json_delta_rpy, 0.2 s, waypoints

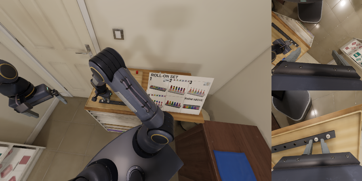R 484 -77 52, 0 0 -100, 79 61 0, 27. L 413 168 324, 0 0 -100, 0 100 0, 110. Base. Head -35 55. Camera 32 -41 740, 47 -33 -82, -58 -82 0

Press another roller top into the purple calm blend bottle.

{"right": {"position": {"x": -0.2, "y": -1.3, "z": 0.4}}, "left": {"position": {"x": 0.1, "y": 0.1, "z": 0.0}}, "base": {"forward": 0.0, "left": -0.4, "turn_left": 0.0}, "head": {"pan": 0.3, "tilt": -0.1}}
